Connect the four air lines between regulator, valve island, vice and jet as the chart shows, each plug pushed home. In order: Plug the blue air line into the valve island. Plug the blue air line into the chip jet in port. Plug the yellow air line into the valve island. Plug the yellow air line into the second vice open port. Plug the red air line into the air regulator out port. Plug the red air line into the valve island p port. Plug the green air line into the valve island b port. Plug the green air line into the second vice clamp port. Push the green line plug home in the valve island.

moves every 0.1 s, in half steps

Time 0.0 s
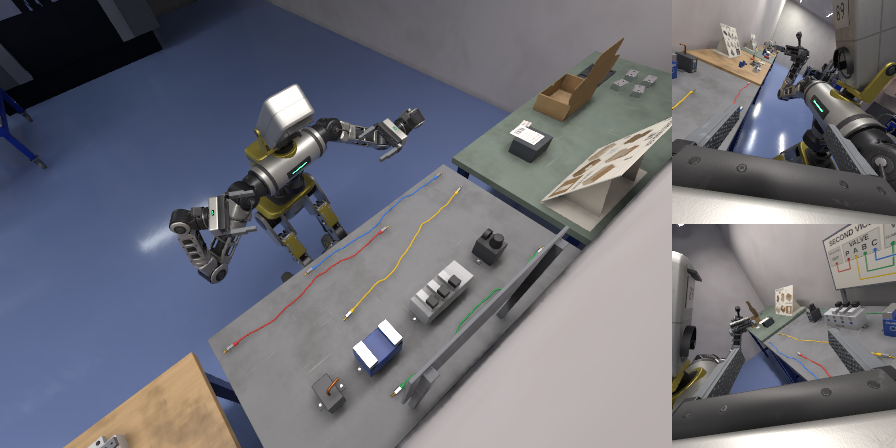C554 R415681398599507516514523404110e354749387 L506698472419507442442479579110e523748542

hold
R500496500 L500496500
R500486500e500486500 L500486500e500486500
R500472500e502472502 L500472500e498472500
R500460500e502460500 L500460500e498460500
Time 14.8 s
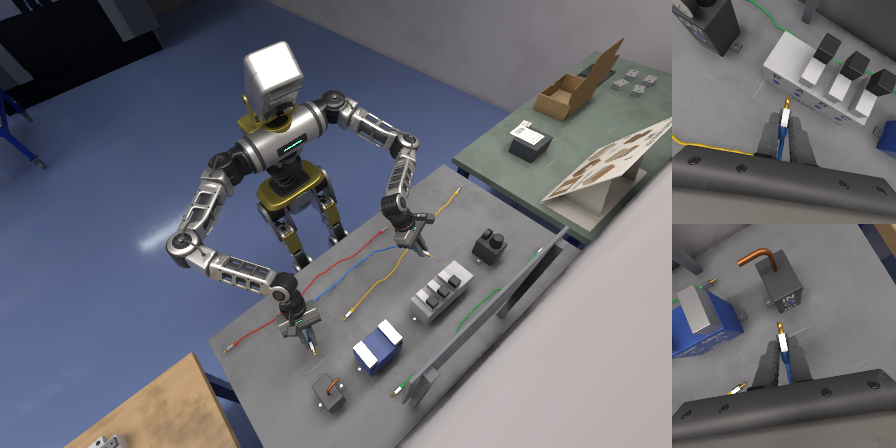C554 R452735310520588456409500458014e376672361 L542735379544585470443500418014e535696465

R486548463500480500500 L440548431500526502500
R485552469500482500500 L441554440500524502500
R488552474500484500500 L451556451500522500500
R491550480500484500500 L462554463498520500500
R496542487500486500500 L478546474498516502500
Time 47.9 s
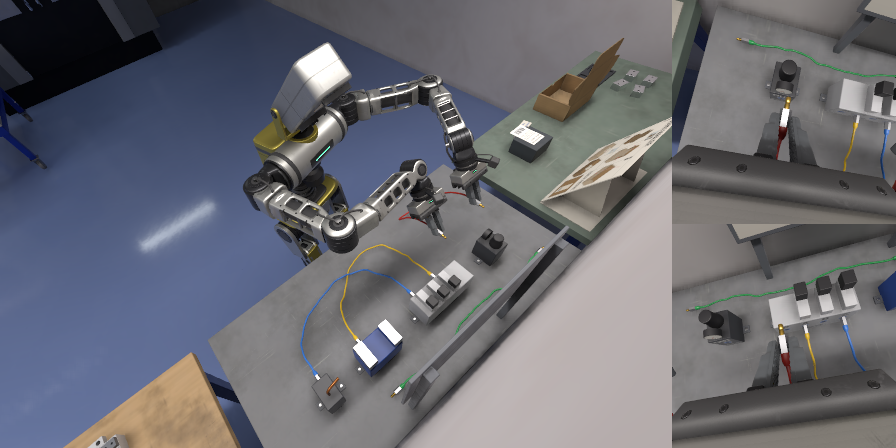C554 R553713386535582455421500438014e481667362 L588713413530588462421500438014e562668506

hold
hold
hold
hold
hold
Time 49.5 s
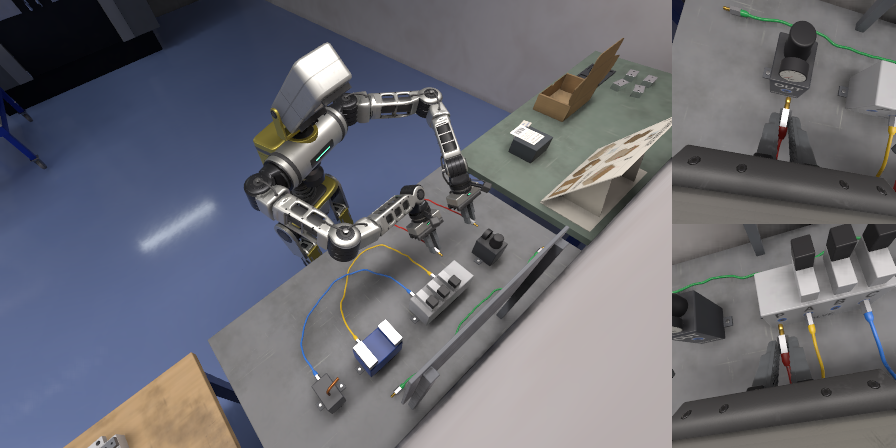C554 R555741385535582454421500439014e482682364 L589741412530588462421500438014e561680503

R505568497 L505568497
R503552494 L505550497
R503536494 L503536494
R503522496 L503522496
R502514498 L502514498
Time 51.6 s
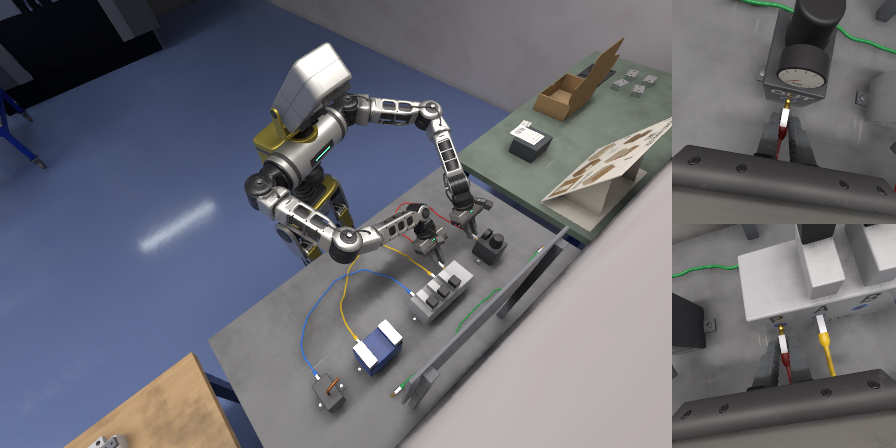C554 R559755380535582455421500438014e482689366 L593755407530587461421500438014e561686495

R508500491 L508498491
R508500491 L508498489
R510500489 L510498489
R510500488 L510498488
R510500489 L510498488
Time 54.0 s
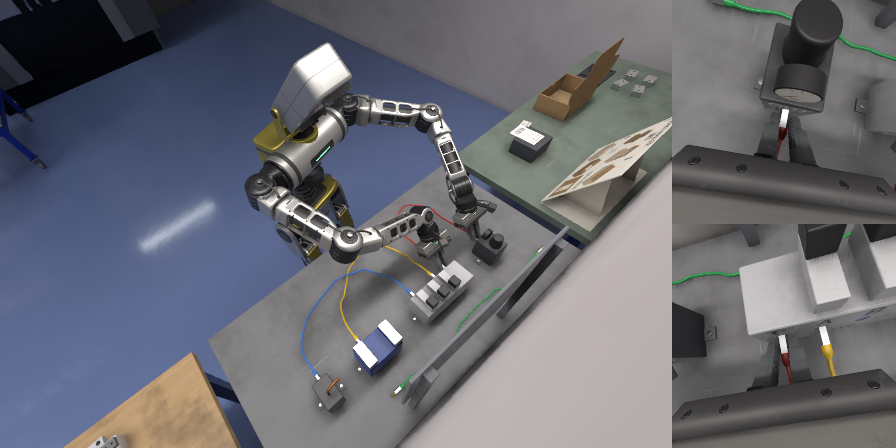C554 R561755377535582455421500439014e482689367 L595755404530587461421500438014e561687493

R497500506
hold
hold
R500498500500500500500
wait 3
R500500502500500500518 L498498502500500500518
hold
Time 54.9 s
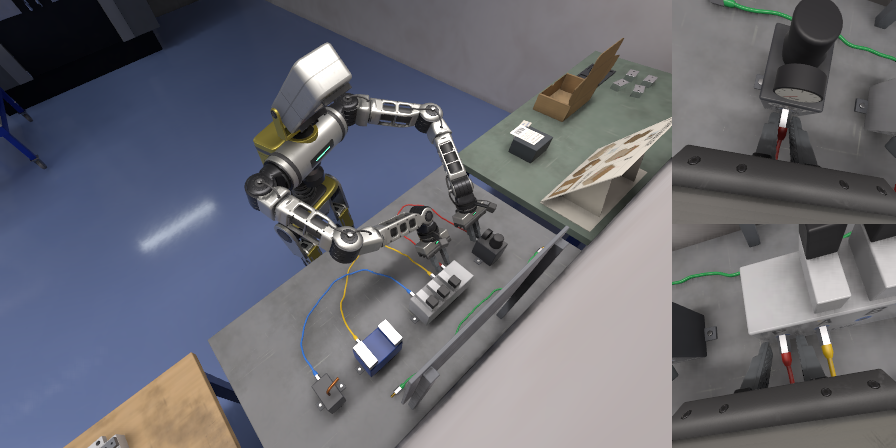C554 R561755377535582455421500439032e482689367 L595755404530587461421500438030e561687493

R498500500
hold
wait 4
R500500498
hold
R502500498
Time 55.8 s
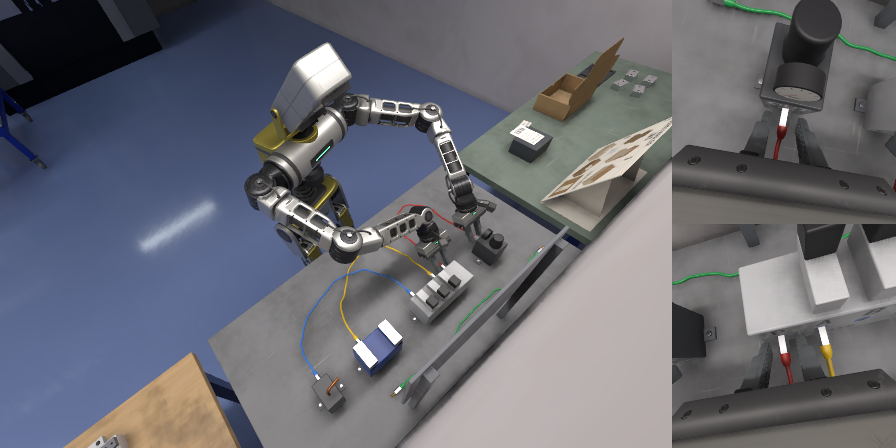C554 R561755377535582455421500439032e482690366 L595755405530587461421500438032e561687493

hold
hold
R495492507500498500500 L497492506500498500500
R490482512500494500503 L494482511500494500503
R488468514500490500500 L493470519500488498500
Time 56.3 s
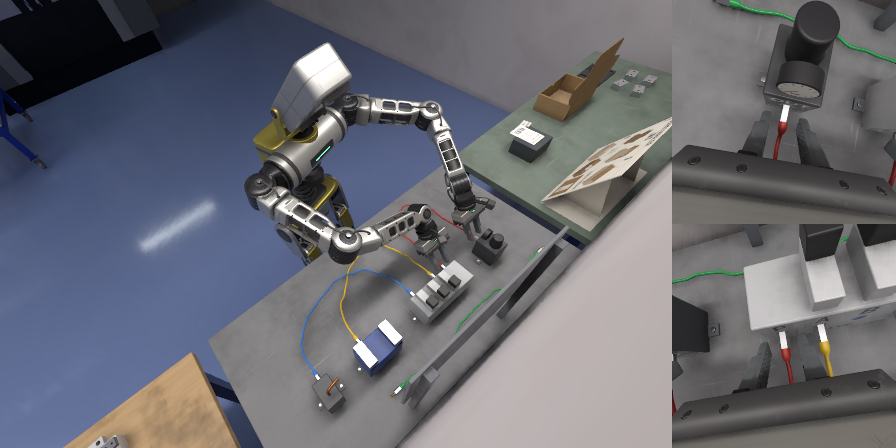C554 R560752379537582456423500436035e482688365 L594752406532587462423500436035e561686494

R484456512500486500500 L497464530500484498500
R482446501500484500500 L509460546498478498500
R480444488500482500500 L522462560499472496500
R480444472500482500500 L538470573499470496500
R482448461500482500500 L553478582499468496500
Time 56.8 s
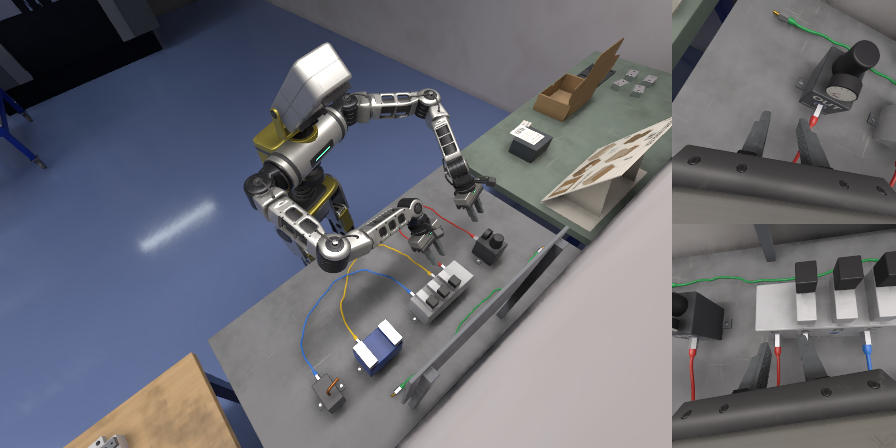C554 R555737375544582462435500424035e475680355 L600743422543585470442502419035e561681506

R481454454500482500500 L559482587499468496500
R482458452500482500500 L558482589500468498500e492484545
R480460450500482500500 L558482591500468498500e490482545
R480464450500482500500 L558482591499466496500
R480466452500482500500 L558484593499466494500
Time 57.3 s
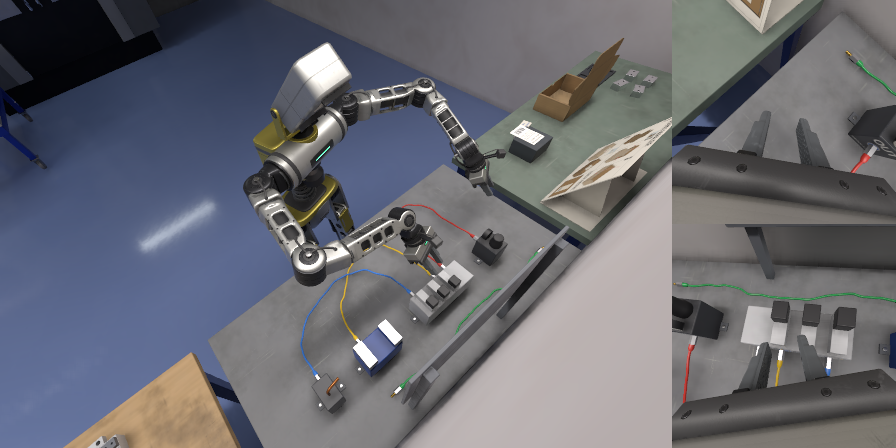C554 R549726362550581471449500414035e461673343 L617738447553583485470502405035e559678519

R480468452500482500500 L556484592499468496500
R480472452500482500500 L553482594499468496500
R480476452500482500500e449484477 L553482594499466496500e495498517
R478478452500482500500 L551482594499466496500e490488525
R478480452500482500500 L549484595499468496500
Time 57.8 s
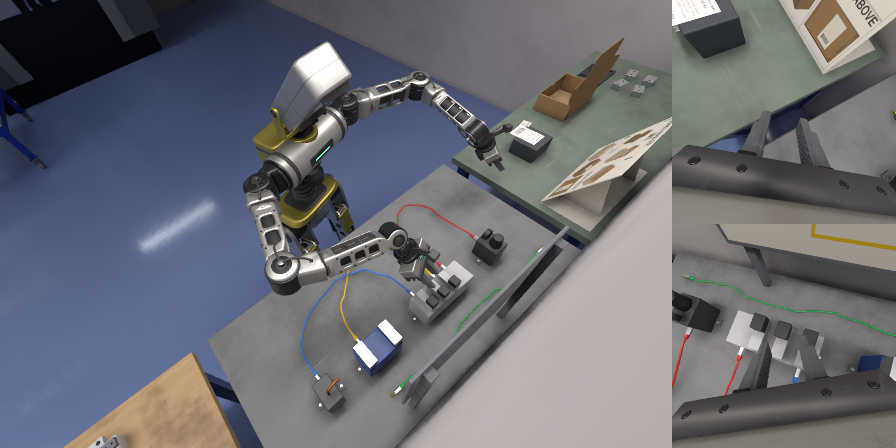C554 R543719349554581480465500406035e447669337 L631733474559581502501501400035e555676528

R477486454500482500500 L547484593501468496500
R479490456500482498500 L546486589501468496500
R482500463500484498500 L538492575499472496500
R485506471500486500500 L527498559499478496500
R491508482498490500500 L516502537500484498500
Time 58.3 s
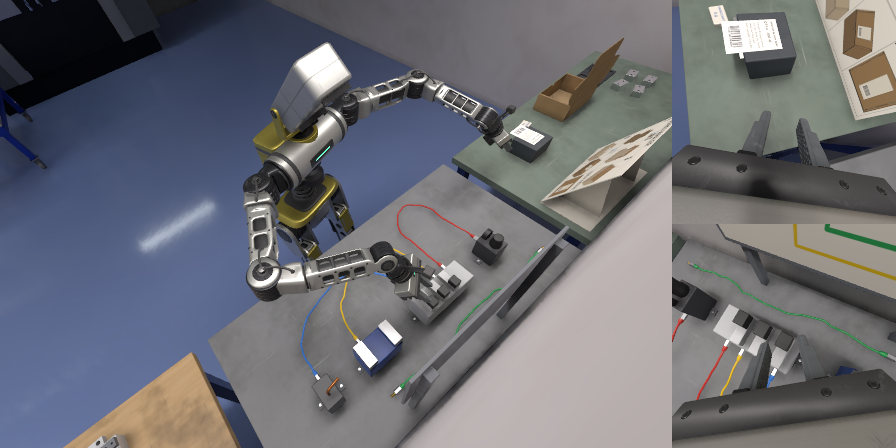C554 R538718339558581488480500402035e436670334 L642731494559579516527500404035e554676531

R495508491498494500500 L509504518500490498500
L503504505
R500502500
hold
hold
B500500499
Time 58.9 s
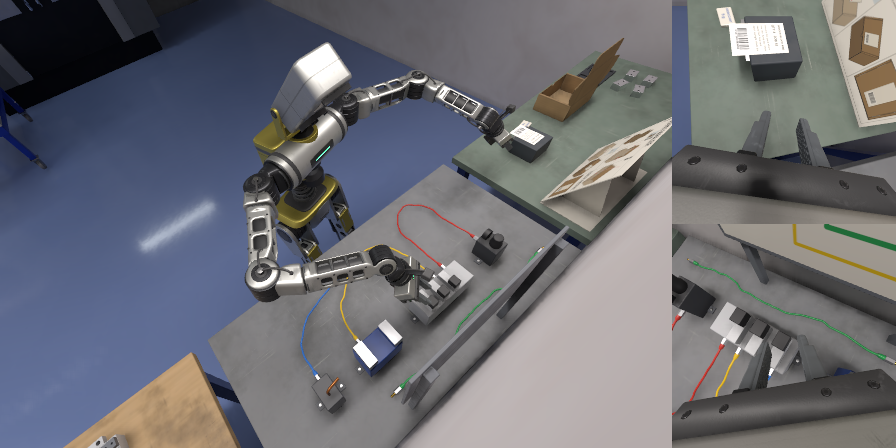C554 R538719338558581489481500402035e435671334 L642731496559579518530500404035e554676530

B501500492
B501500479
R498500498 L501500496 B502500463
B503500450
R498500498 L501500496 B504500440
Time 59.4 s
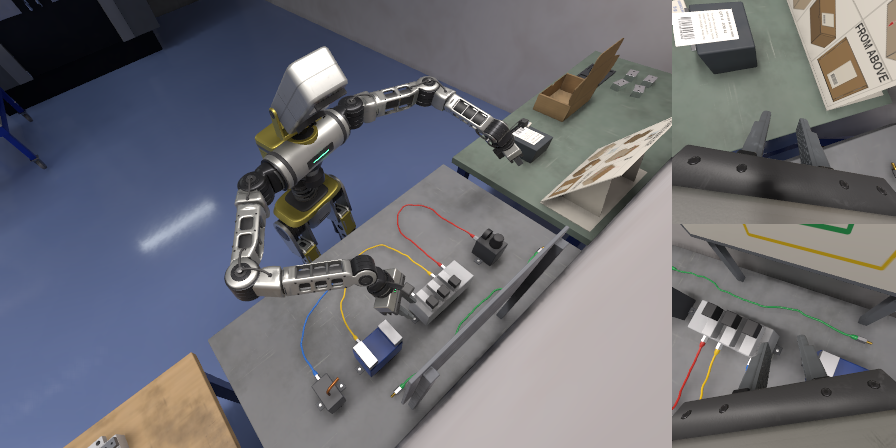C554 R522719327556581481469500405035e422671335 L646731469561579510517500401035e562676518

R498502498 B504500434
L500500498 B504500431
B504499431
B504499435
B503500443
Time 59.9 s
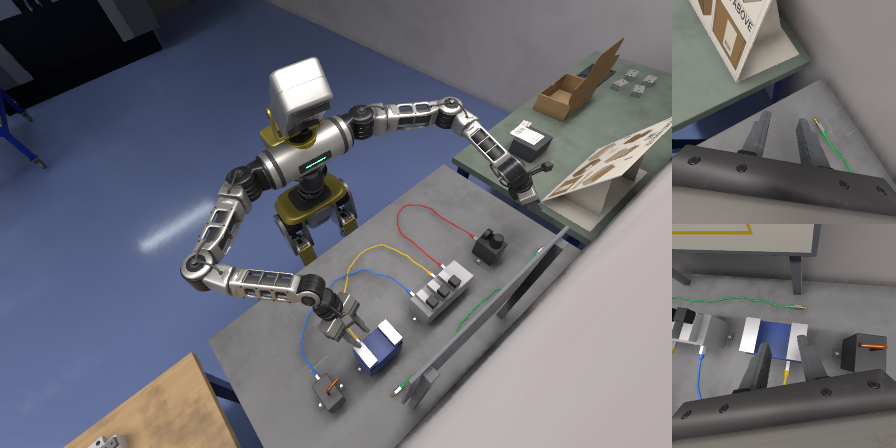C554 R487719309550581468446500416035e392671343 L643731415561579495491500400035e574677483

B503500454
R502498502 L501500504 B502500467
B501500481
R504498501 L501500504
hold
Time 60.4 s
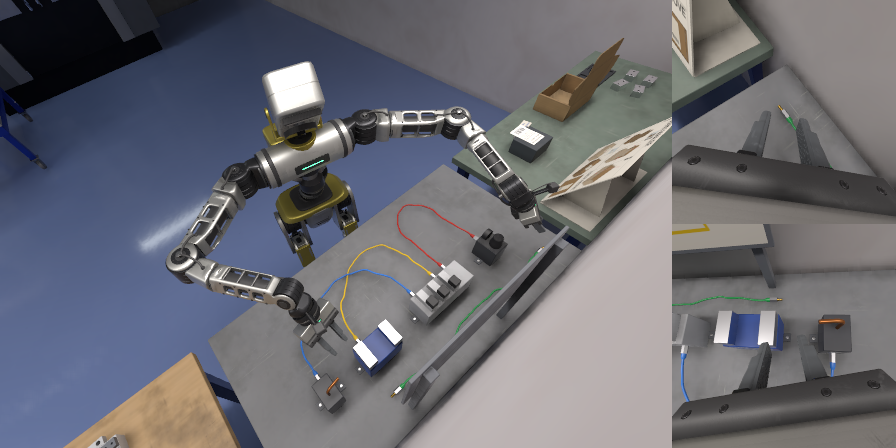C554 R475719306547581464439500421035e380671349 L640731398561579489483500401035e577676469

R502500500
hold
hold
L507504493
L515508484500500500505
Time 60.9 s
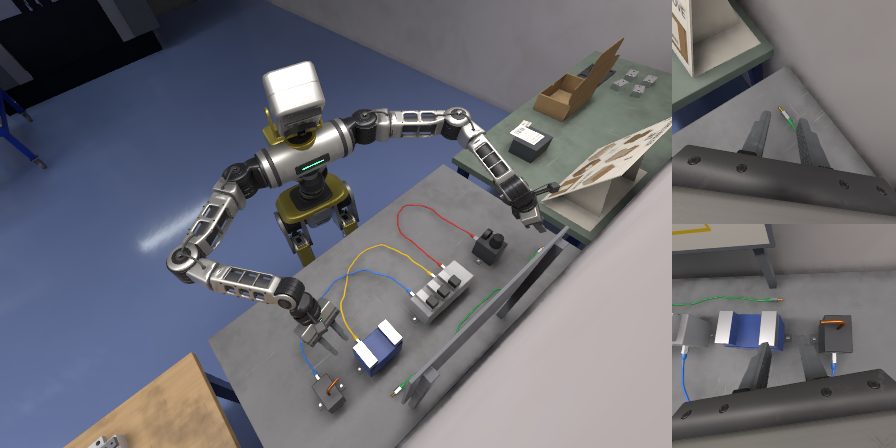C554 R475719306547581464439500421035e381671349 L641732397561579489483500401036e577677468

L520520475
L523534471500500500503
L520548479
L516558488500500500503
L513566496
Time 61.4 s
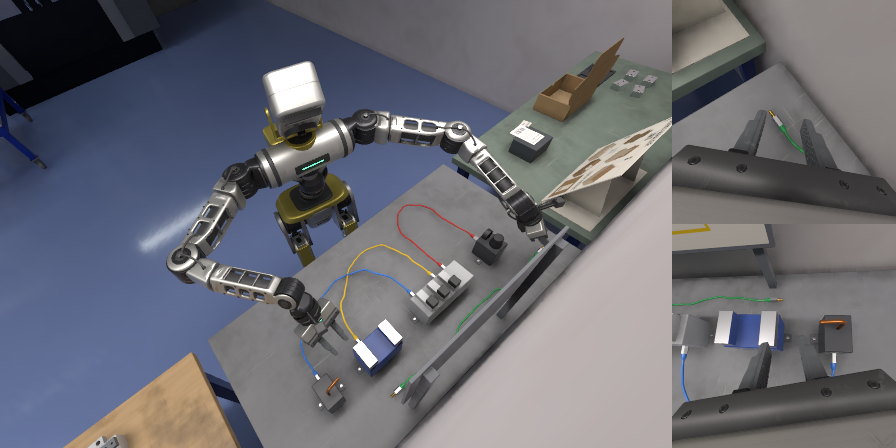C554 R475719306547581464439500421035e381671349 L646744392560579489483500401046e575682458

L509568497
L509562497
L507552497
L506542499
L506534499
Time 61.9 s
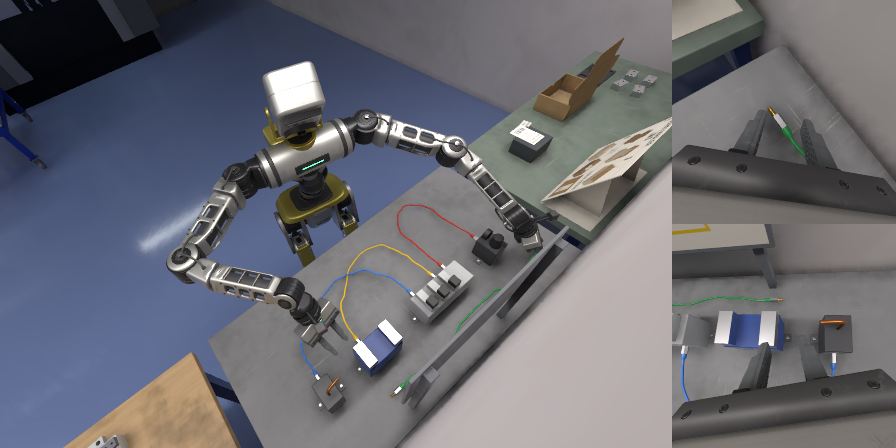C554 R475719306547581464439500421035e381671349 L648759392560579489483500401046e572690450

L504530499
L502526498
L502520500
L504512501
hold
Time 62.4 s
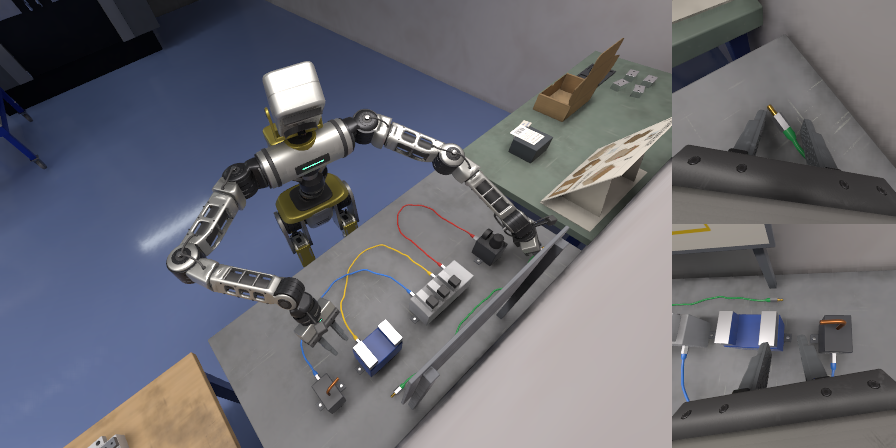C554 R475719306547581464439500421035e381671349 L649765391561579489483500402046e569694446

hold
hold
L500500500500500500460
L500500500500500500460
L500500500500500500471
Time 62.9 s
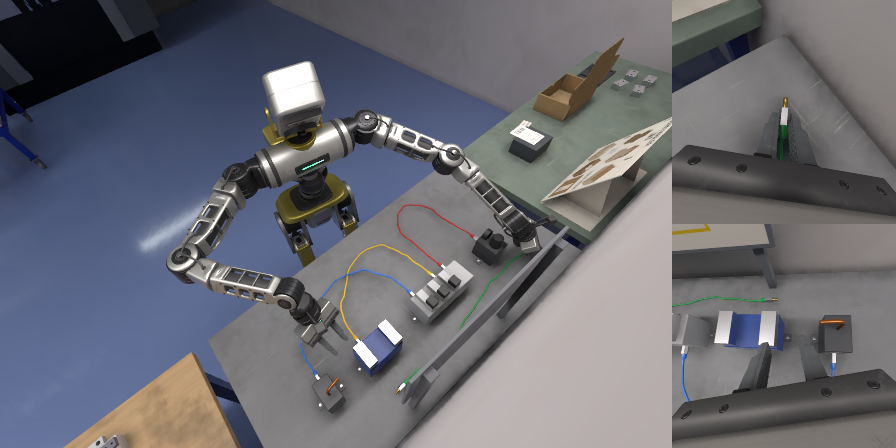C554 R475719306547581464439500421035e381671349 L649764391561579489483500402014e569694445

hold
hold
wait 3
L500496502
L498488502
L496474499
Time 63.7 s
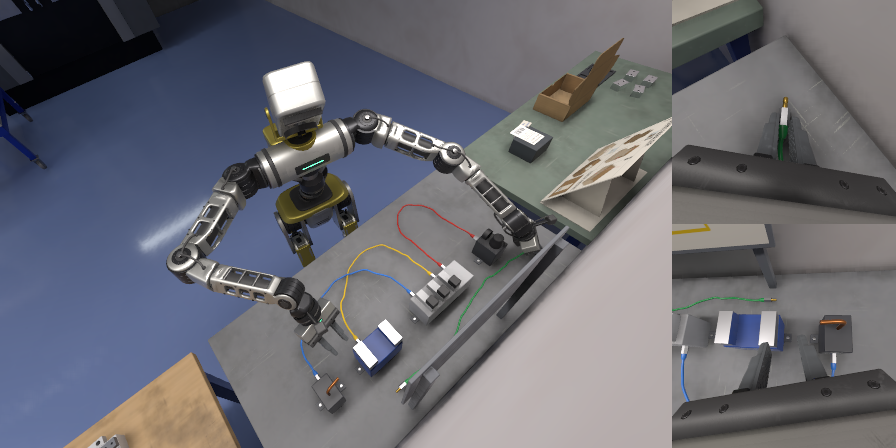C554 R475719306547581464439500421035e381671349 L649763392561579489483500401014e570693447

L494462499
L492448501
L491436503
L489424502
L488418500500502500500
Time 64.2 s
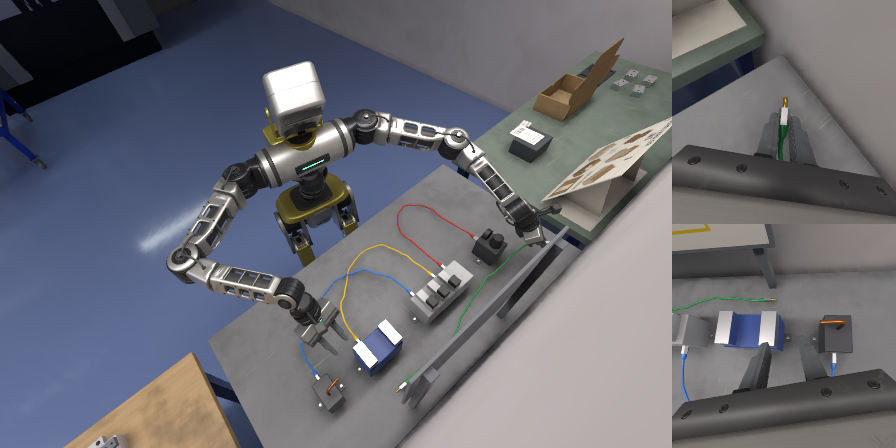C554 R475719306547581464439500421035e381671349 L647748392561579489483500402014e575685456

L487414494502504500500
L486410489502508502500
L485406483501510504500e504458513
L484404477501514504500
L483404471501516504500
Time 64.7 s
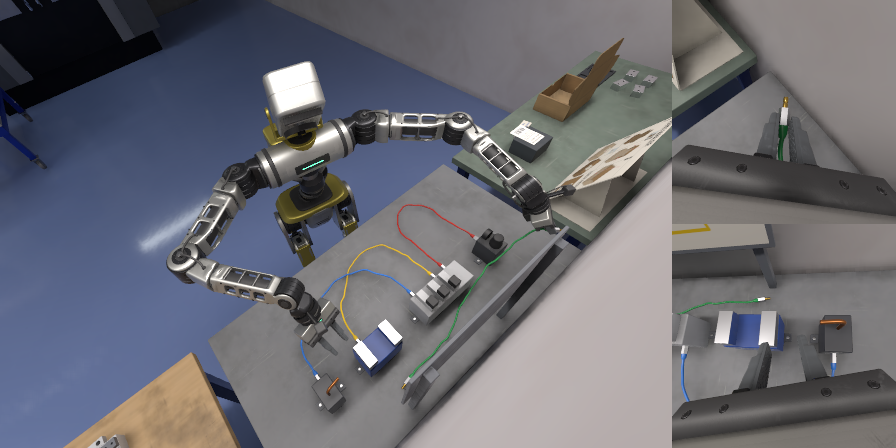C554 R475719306547581464439500421035e381671349 L642722388558580485474500403012e577674460

L483404467501518504500
L481402466501520504500
L477402466500522502500
L475402467498522500500
L471402467498520498500
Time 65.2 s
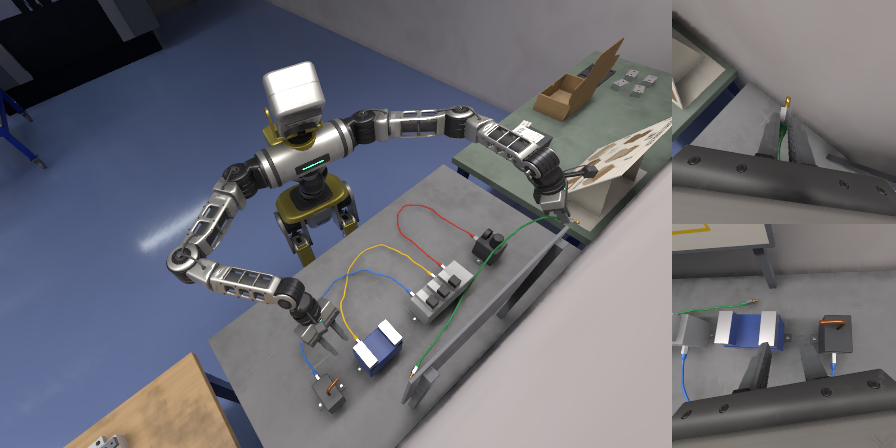C554 R475719306547581464439500421035e381671349 L636695379552581474456500410012e576665456

L467402466495520493500
L463404467493520491500
L461406469491522490500
L459406469492522488500
L457406468492520488500
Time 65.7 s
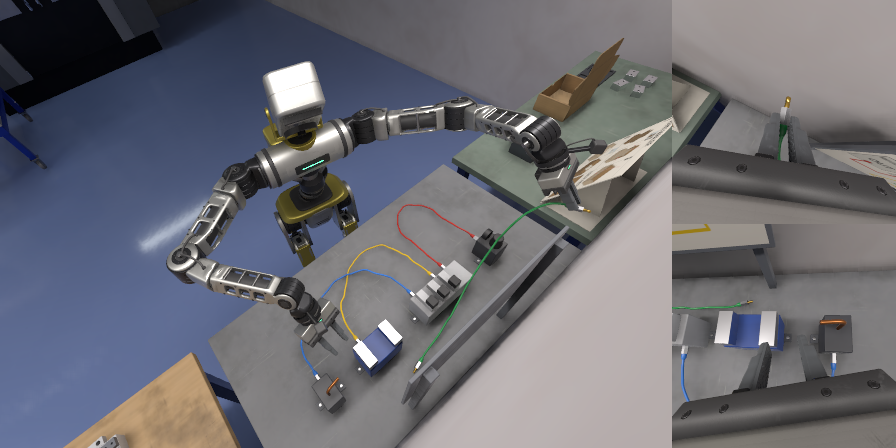C554 R475719306547581464439500421035e381671349 L626668370552575459439499421012e574657454

L455408466492520488500e489464490
L450416461491520490500
R500500500 L442426456491520492500
L436438449491520492500
L430448446493520493500
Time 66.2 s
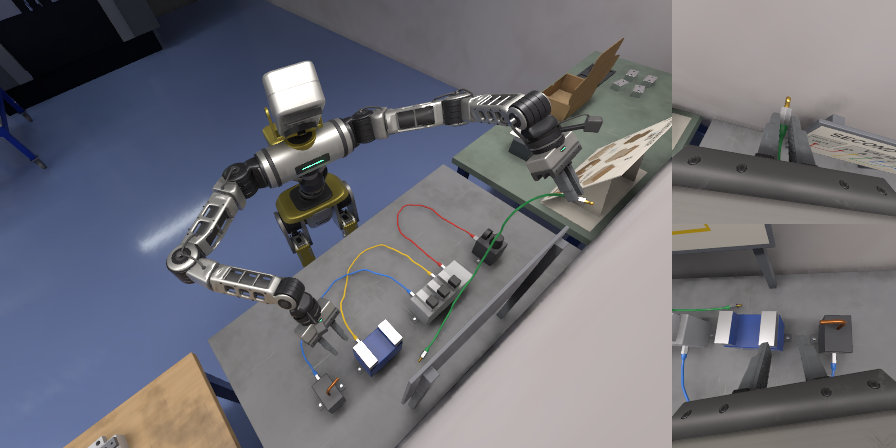C554 R475719306547581464439500421035e381671349 L611646359549566443425499434012e570649449

L425456441495520495500
L421462436494518497500
L420464434494518497500
L417464436492518497500
L417464436492518497500
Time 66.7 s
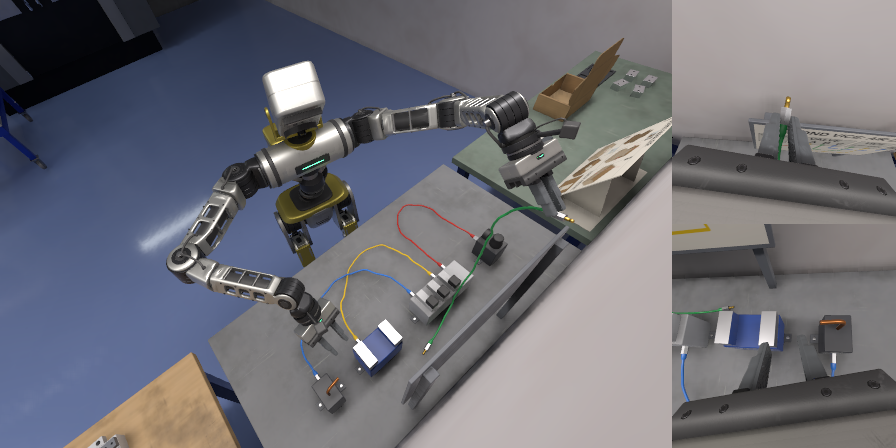C554 R475719306546581464439500421035e381671349 L589635342540561432414499449012e564643438

L419464438493518495500
L417462438489518494500
L417460440485516493500
L416456443481514493500
L416452445477512492500
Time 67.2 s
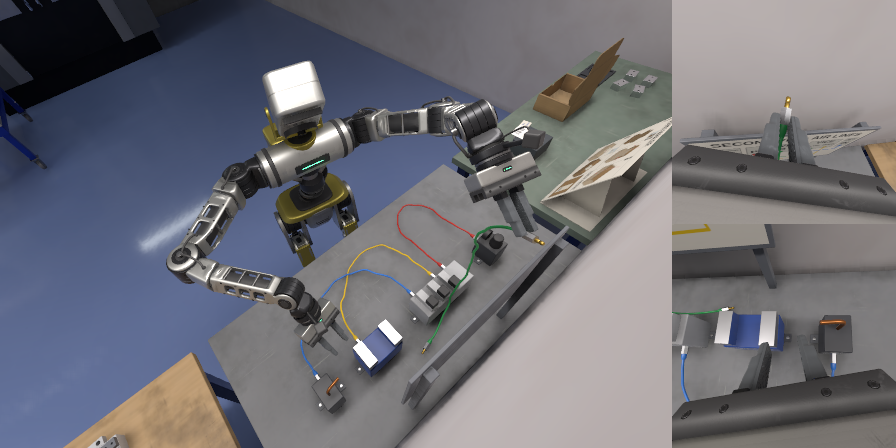C554 R475719306546581464439500421035e381671349 L566624325532550420407499463012e554639427

L415450447473512491500
L415448447471510491500
L417448450471510491500
L420450454471510489500
L431450462471510491500
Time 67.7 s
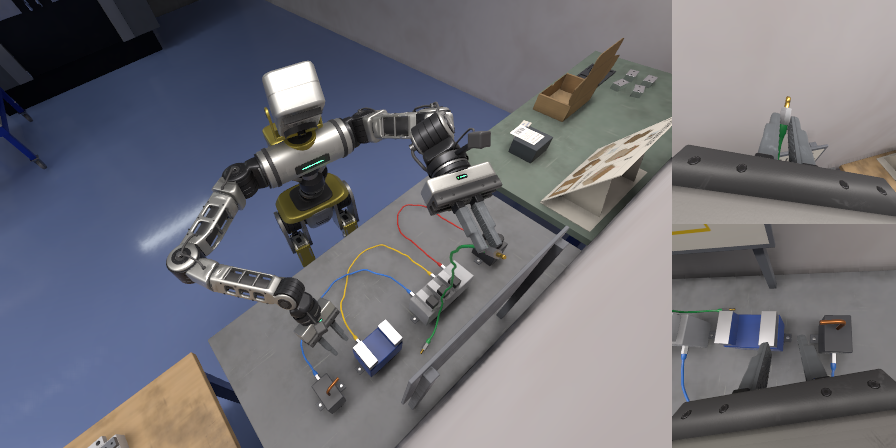C554 R475719306547581464439500421035e381671349 L542610310526524407404500473012e545637420

L444450470473508491500
L461450481475506494500
L471450491477504494500
L486450500479502494500
L493450505479500494500e497488508
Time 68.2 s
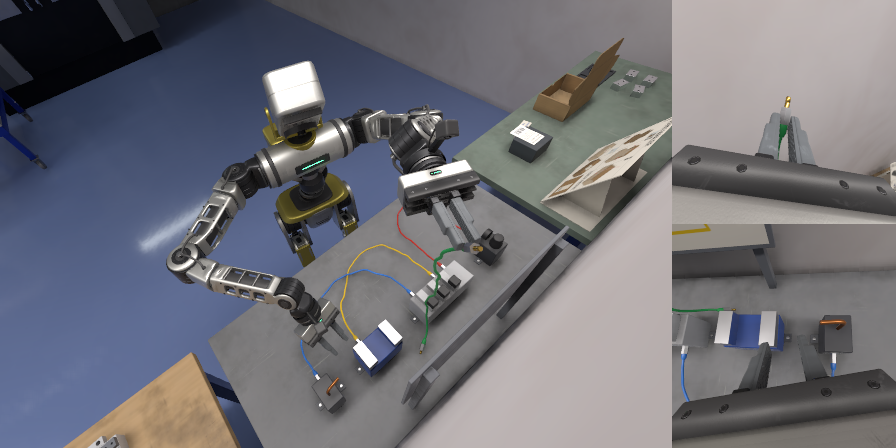C554 R475719306547581464439500421035e381671349 L532596306522501403402500478012e540635417

L496450510479500494500
L498452512481500495500
L498456510482500497500
L496460512484500497500
L489468514490500498500
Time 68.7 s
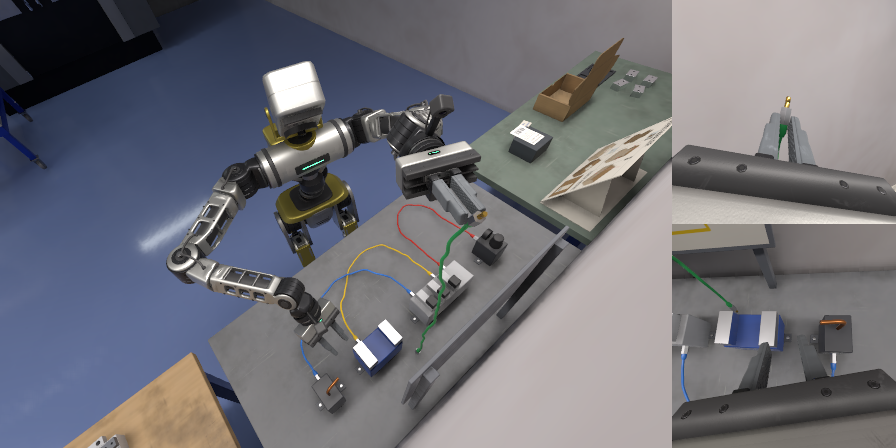C554 R475719306547581464439500421035e381671349 L531584309522483404402500478012e540633418

L487476516
L485488518504500501500
L480498521510500502500
L480502523512500502500
L478504523514500502500
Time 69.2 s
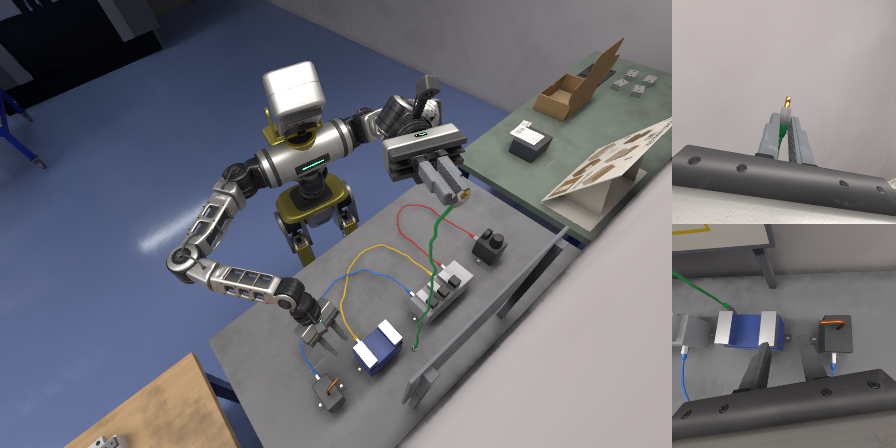C554 R475719306547581464439500421035e381671349 L526581314522487403402500478012e539630420

L480504523515500505500
L478504523515500505500
L478506523516500503500
L478506523516500503500
L478508523517500505500
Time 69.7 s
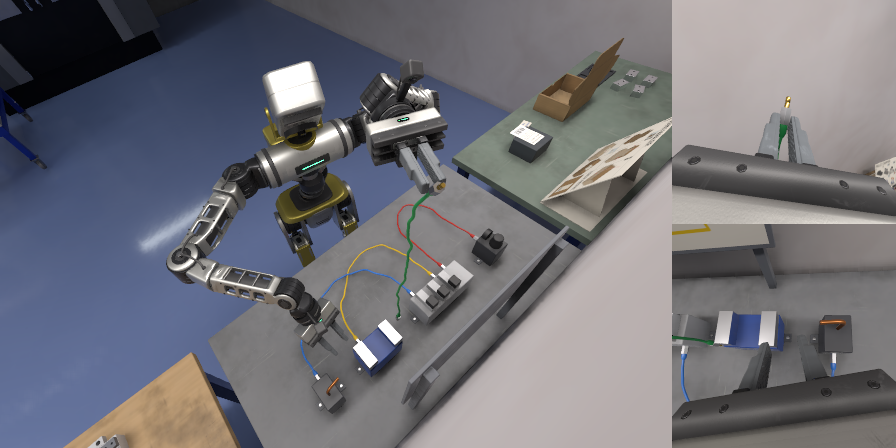C554 R475719306547581464439500421035e381671349 L521582321522502403403500478012e538626423

L478510521517500505500
L481518517520500503500
L486530514524498504500
L488538512525498506500
L486546512527496509500
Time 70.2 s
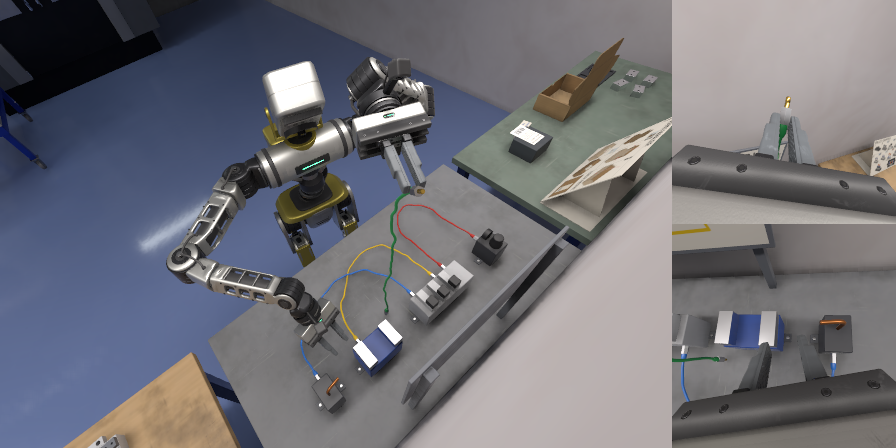C554 R475719306547581464439500421035e381671349 L516589325522523405403500477012e534623423

L486554514525492508500
L487558520523490506500
L486560526519488505500
L487556528515486505500
L488548526512486504500
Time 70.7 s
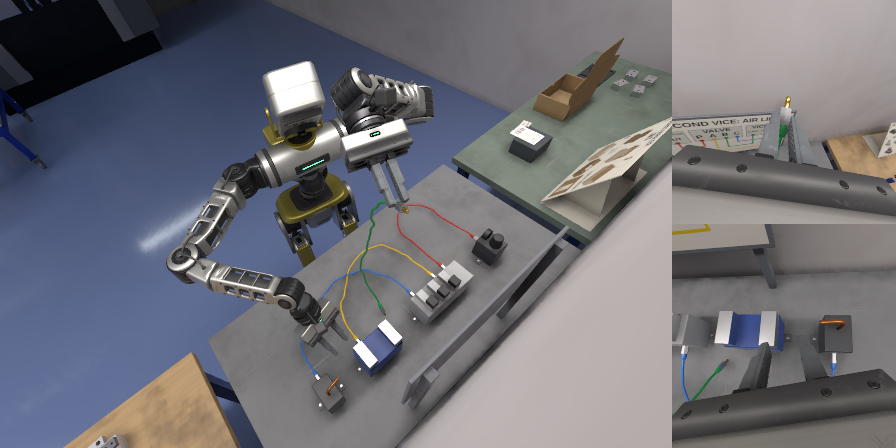C554 R475719306547581464439500421035e381671349 L512604331530542414405500467012e534623423

L488536522510488504500
L493526517506492501500
L494516511504496501500
L497508506
hold
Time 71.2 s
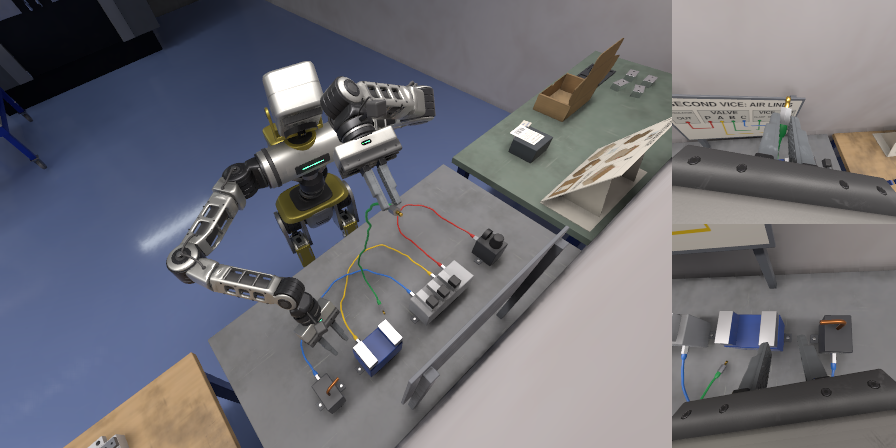C554 R475719306547581464439500421035e381671349 L510611335534547419408500461012e534623423

hold
hold
hold
L500500500
hold
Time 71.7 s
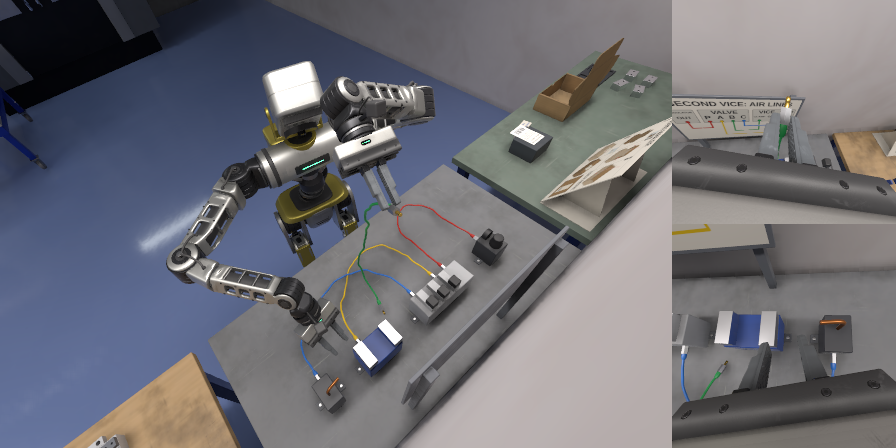C554 R475719306547581464439500421035e381671349 L510611335534547419408500461012e534623423

hold
hold
hold
hold
hold
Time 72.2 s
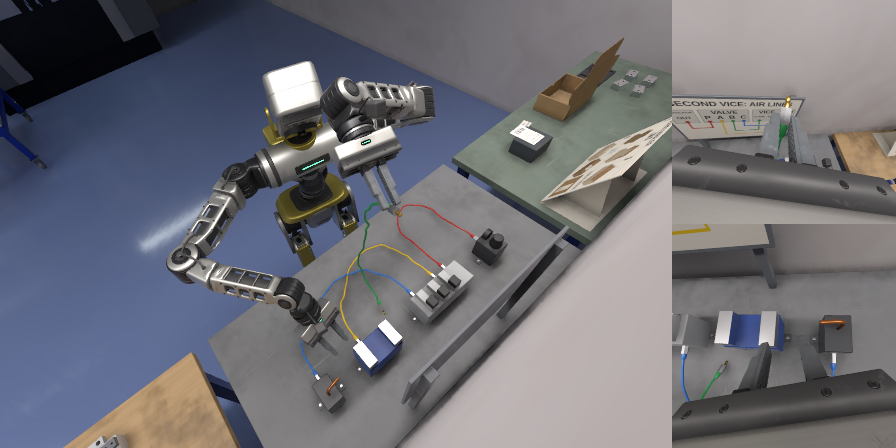C554 R475719306547581464439500421035e381671349 L510611335534547419408500461012e534623423

hold
hold
hold
hold
hold
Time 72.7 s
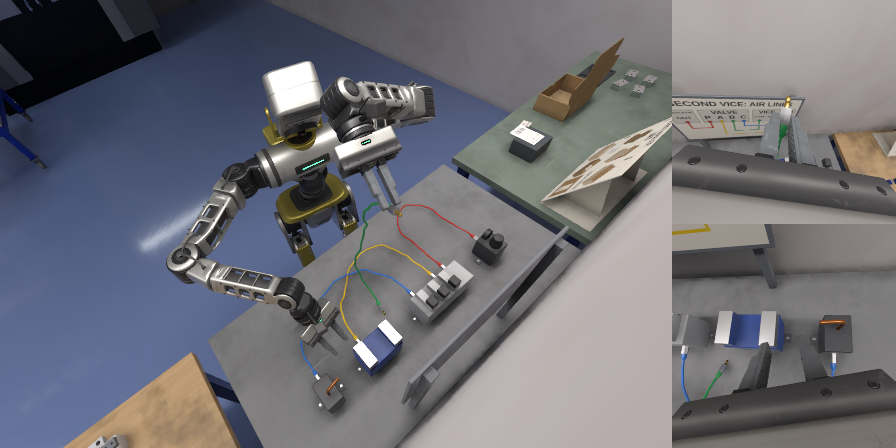C554 R475719306547581464439500421035e381671349 L510611335534547419408500461012e534623423

hold
hold
hold
hold
hold
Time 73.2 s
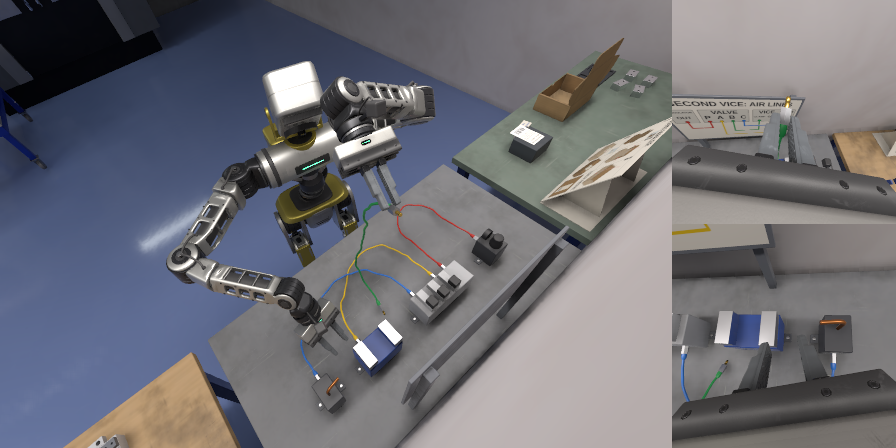C554 R475719306547581464439500421035e381671349 L510611335534547419408500461012e534623423

hold
hold
hold
hold
hold
